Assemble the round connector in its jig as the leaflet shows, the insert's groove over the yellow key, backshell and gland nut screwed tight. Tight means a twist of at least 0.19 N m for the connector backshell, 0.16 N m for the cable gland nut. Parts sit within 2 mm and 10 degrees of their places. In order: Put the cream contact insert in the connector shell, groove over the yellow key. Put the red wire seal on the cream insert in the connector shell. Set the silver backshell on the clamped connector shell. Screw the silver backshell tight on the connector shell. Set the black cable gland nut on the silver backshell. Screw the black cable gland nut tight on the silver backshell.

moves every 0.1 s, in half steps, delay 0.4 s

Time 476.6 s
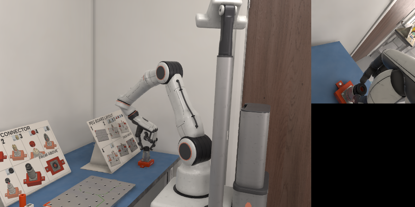C508 R492623667500600500598500522022t522536676i522596678m509562594r486560583l469557575e520508583

R501498498500500500500t500501500i500498500m500500503r500500504l501499505
R498498499t500504500i500496500
Ri500496500
R501500498500502500500i500496500
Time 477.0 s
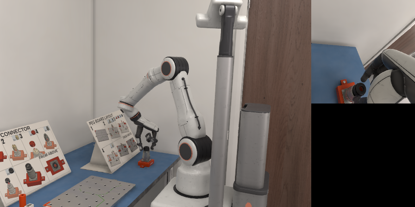C508 R492623667500600501592500540026t522533676i522599678m509562603r486557590l469557580e521507580

R501500498500504500500t499502501i499495500
R501498498500512500500t499502501
R501498498500526500500t500504500i500495500
R502500499499554502500t500506500i500499500
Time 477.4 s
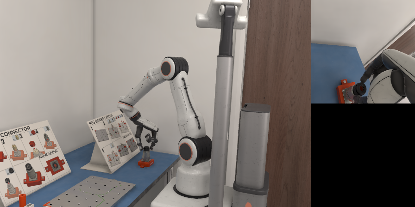C508 R492623667500600501592500540021t522537676i522596678m509562605r486557594l470556585e521507580

R502500499499580502500t501505499i501495499r500500499
R500500500498578499500t502517495i502484495m500500496r500501496l500500497
R500502500498558499500t504527491i504473491r500500496l501500496
R501502498499550502500t505531490i504470489m500500495r500500496
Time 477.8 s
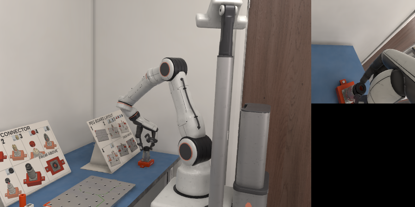C508 R492623667500600501595500530017t521539677i521593678m509562605r486557594l470556585e519508582

R501500496499548502500t508530490m500500495r500500496l501501496
R501500498499548502500t510530490r500500496
R502500501500548500500i505472490m500500496r500501496l501501497
R504500501500548500500t512529491m500500496r500501496l500501497
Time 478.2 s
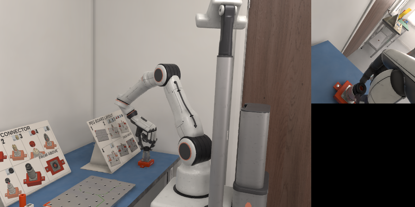C508 R491623667500600501596500473013t517542676i522591678m509562602r486557591l470556582e514517595

R504500501499548502500
R505500504501548502500t514529491m500500496r499501496l500501497
R507500504501548502500
R509500505500548500500t515528491m500501496r499501497l500501497
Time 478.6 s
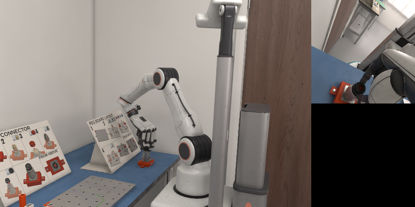C508 R491623666501600500580500440012t514543675i522590678m509562596r486557586l470557577e513521602

R509500505500548500500
R507498504501548502500t519528491i503475490m500502498r500502498l500501499
R512498508502548501500t511526492i504475491m500501499
R515498506502550501500
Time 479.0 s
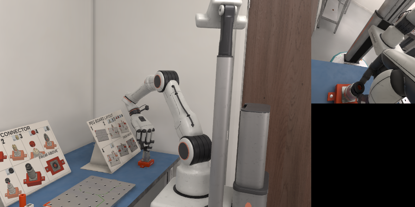C508 R490623665500600500557500418010t514544675i523588677m509562592r486558582l470558574e515523605

R515498506502548501500
R513498506502530501500
hold
R513498506504502501500
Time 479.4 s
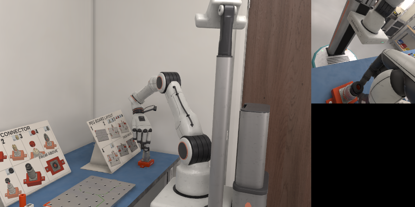C508 R489623665501600499524499403006t512547674i522585676m509564589r486560580l469559572e518525609

hold
hold
R502498499500500500500
hold
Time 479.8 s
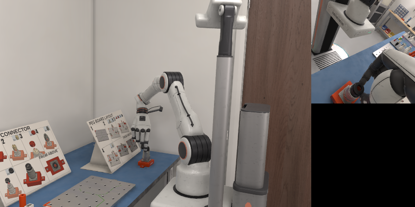C508 R489623665501600499501499400004t507549673i523585677m509564589r486560579l469559572e521524610

Rt515525492i504475490r499501500
hold
Ri504476491
R517500505502498499500t513518495i503482493m500500502r500500501l501499501
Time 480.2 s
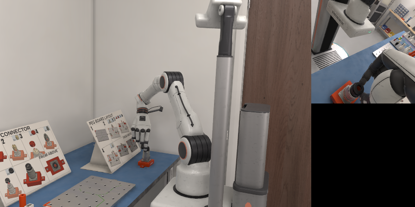C508 R488623665500600499501499400000t510551673i523581676m509564589r486560579l469559572e521524610

R523500507504494499500t512502500i501498498m500500503r500499502l500500504
R523500507504482499500t510488503i499512501m500498509r500499508l501497509
R523500507502470499500t509484503i498515501m499498513r500497512l501498506
R518500503501446498500t512485503i498513502r500498509
R507500498501422498500t510492501i499507501m500500507r500498505l500500502
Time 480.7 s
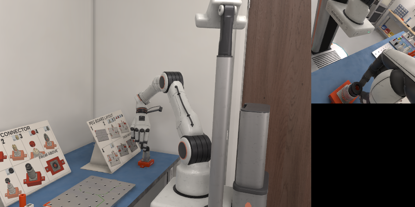C508 R488623665499600499502499400000t510552673i523582677m509564590r485560580l469559573e521524610

R501498498501410496500t504498500i500501500m500500503r500500502
R501498498501406496500t499501500i500498500l500500502
R501498498501404496500t497502500i500498500l501500502
R500496500501406496500t498502500
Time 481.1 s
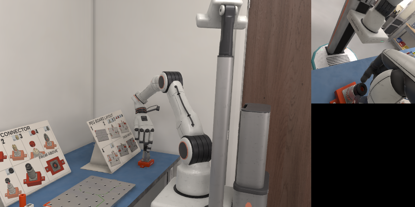C508 R492623667498600500541501409026t522534677i521599678m509562604r486557592l469557581e517524607

R500496500501406496500l501499501
R500496500501402496500l501499501
R500496500501406498500
R500496500501408498500
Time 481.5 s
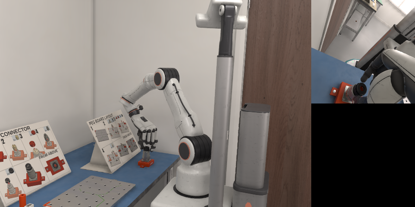C508 R492623667499600500591501458024t521535677i522598678m509561605r486557594l469557583e514518598

R501496498502434499500
hold
hold
hold
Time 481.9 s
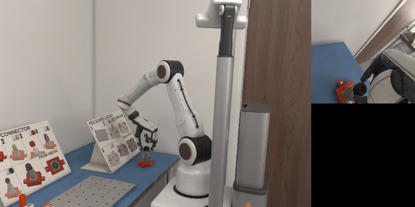C508 R492623667499600499598501520023t521535677i522598678m509561605r486557594l470556584e517511587

R501498498t500501500i500498500
Rt500505500i500494500
Ri500494500
R501498498500504500500t500505500i500493500
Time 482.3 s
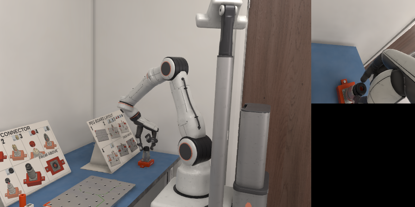C508 R492623667500600500592500540023t521535677i522598678m509561605r486557594l470556584e521507581

R501498498500514500500t500499500i500493500
R502498499500526500500t500501499i500497499
R502500499500556500500t501513497i501487496m500500498r500500498l500500499
R501500498500582500500t502526493i503477492m500499495r500500496l500500496
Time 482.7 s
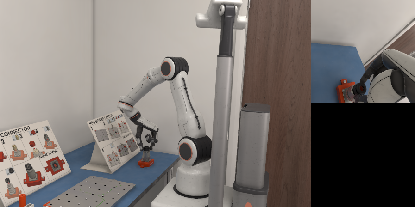C508 R492623667500600500592500539017t521539677i522593679m509561605r486557594l470556584e521507580

R499502498500574500500t504534489i505471489r500500496l501501496
R501502498499556502500t507532490m500500495r500500496l501501496
R501500496498550501500t511532490i505471489m500500495r500500496l501501497
R501500496498548501500t513531490i503471489m500500496r500501496l501501497
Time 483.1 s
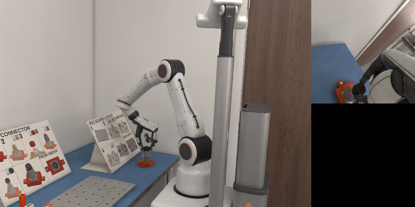C508 R492623667500600501600500507015t520539676i522589678m509562604r486557593l470556583e518510585

R499500496499548502500t515531490m500500496r500501496l500501497
R501500498499548502500t517531490m500500496r500501496l500501497
R503500505500536500500i505472490m500500496r500501496l500501497
R505500505502522501500t516530491m500501496r500501496l500501497
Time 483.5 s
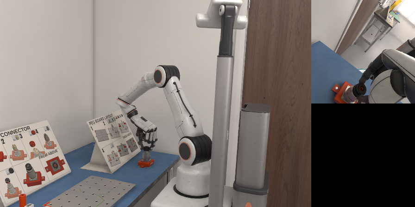C508 R492623666501600500592499460012t512542675i524588678m509561597r486557587l470557578e513518597

R508498509502516501500
R510498509502516501500t515528491m500502498r499502498
R510498509502516501500
R510498509502518501500t517527491r499502499
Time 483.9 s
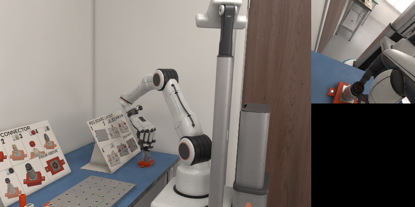C508 R490623665501600500578499438008t515545675i522587677m509561592r486558582l469559574e513521601

R510498509502530501500
R512498510502538501500
R512498510502532501500t510526492i504473490m500501499r500501499
R513498512502524501500
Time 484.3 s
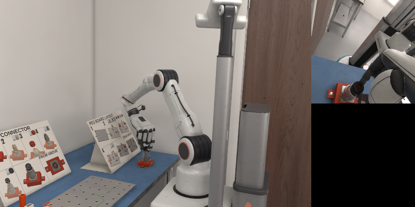C508 R490623665501600500570500429009t514545675i523587677m509563590r486560580l469559573e513522603

R516498511502518501500t511526492i505473490
R514498510502516501500
R514500510502516499500
R516500511502518499500
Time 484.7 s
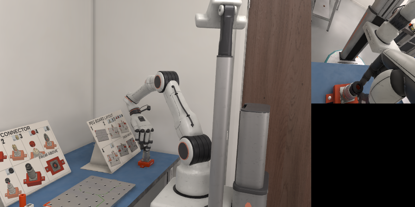C508 R489623665500600500551499414006t512548674i522585677m509564589r486561580l469559573e515524606

R516500511502528501500
R514500510504540501500
R514502510504546499500
R516500511502544499500
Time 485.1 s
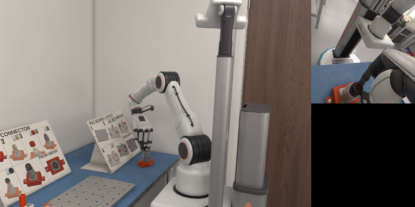C508 R489623665500600499537499407000t508553673i524584677m509564588r486561579l469559572e517524608

R516500511502526501500
hold
hold
R502498501500500500500
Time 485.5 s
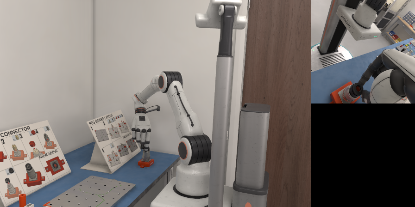C508 R489623665501600499505499400000t506559670i525582677m509564588r486561579l469559572e520524609

hold
R509500505t515513497i503475490
Rt510507499
Ri501476490
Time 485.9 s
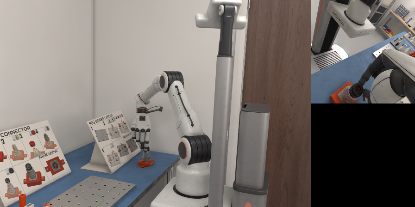C508 R489623665500600499502499400000t506561670i525582677m509564588r486561579l469559572e521524609

Rt507508498i498475489
hold
Rt509508497i502474488
R509502511t511507498i504475490m500500501
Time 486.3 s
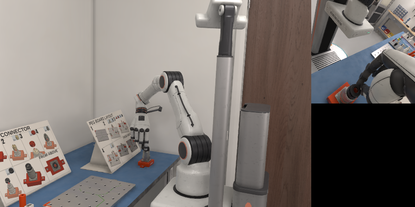C508 R488622663500600498501498400000t516570669i530577677m509564588r486561579l469559572e521524609

R517504515504494499500t509495502i502488495m500500503r500499502l501499502
R522504519504492499500t506476507i499509500m500498510r500498505l501497508
R524504519504488499500t504466508i497520501m500496512r500498509l502496508
R520506518504482499500t504460509i497519501m499499507r500498507l501498508
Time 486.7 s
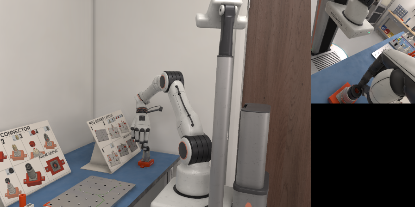C508 R488622664500600498501498400000t513570669i524577677m509564589r486561579l469559572e521524609

R517506515502472499500t510452510i498512501m499500503r500499503l500500505
R516508517502460499500t513447510m500500503r500500503l500500503
R517510519503446497500t517446509m500500503r500500503
R507506504499446498500t511487502m500500503r500500503
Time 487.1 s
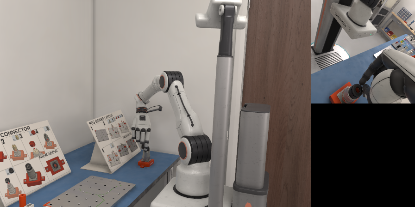C508 R489622664499600499509499400000t510569667i522595678m509561600r486558588l470555581e520524609

R501498496501466498500t501512500m500501503r500500503
R501498496t497520500r500499502
Rt496515499
hold
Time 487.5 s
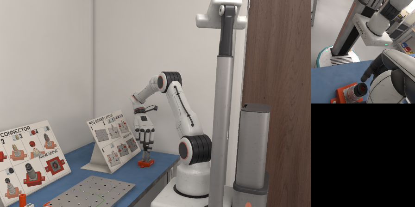C508 R492623667499600500544500410046t525513677i521599678m509561603r486558592l470555584e517524608

hold
hold
R501498496
hold
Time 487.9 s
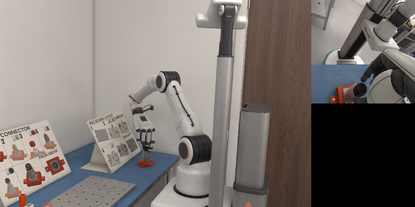C508 R491623667500600501548500412026t522534677i521599678m509562605r486557594l470555584e516524607

hold
R499498498i500498500
Rt500504500i500494500
hold
R501498496t500504500i500494500
Rt500504500i500494500
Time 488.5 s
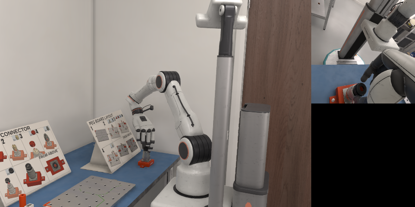C508 R491623666500600501548500412025t522534677i521599678m509562605r486557594l470555584e516524607

Rt500499500i500494500
Ri500494500
Rt500507499i501493498m500500499
Rt501520495i502483494m500500496r500501497l500501497
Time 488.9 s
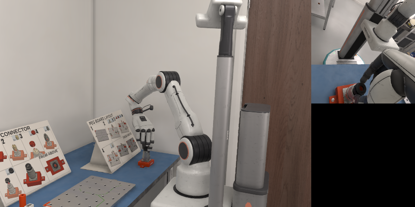C508 R491623666500600501548500412019t522537677i522593678m509562605r486557594l470555584e516524607

Rt502531491i504473490m500499495r500500496l501501496
R501498498500506500500t503533490i505471489m500500495r500500496
R501498498500512500500i505470489m500500495r500500496l501501496
R501498498500514500500m500500496r500500496
R501498498500514500500m500500496r500501496l501501497
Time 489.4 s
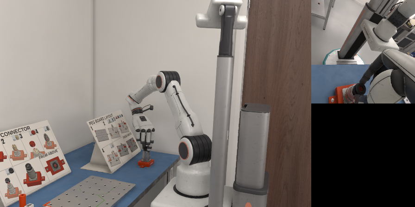C508 R491623666500600501548500412016t522538677i522588678m509562604r486557593l470555584e516524607

R501498498499514502500m500500496r500501496l500501497
R499498498499514502500t506532490m500500496r500501496l500501497
R499498498502514501500t507532490m500500496r499501496l500501497
R499498498502514501500t508532490m500500496r499501497l500501497
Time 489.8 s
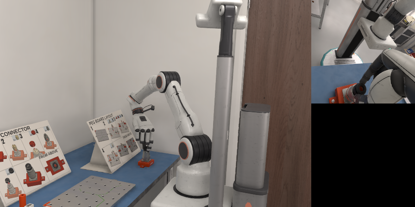C508 R491623666501600500540500408014t519539676i522588678m509562597r486557587l470557578e517524608

R499498498499510502500
R501498498500496500500t510532490m500502498r500502498l500501499
hold
hold
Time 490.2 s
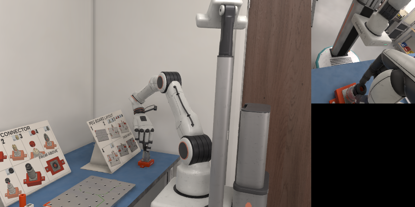C508 R491623666501600500532500405014t517540676i522588678m510562593r486558582l470558574e518524608

hold
Rt511532490i505471489r499501499
Rt507521495i503480494r500501500
R501500498t502505499i501495499r501500500
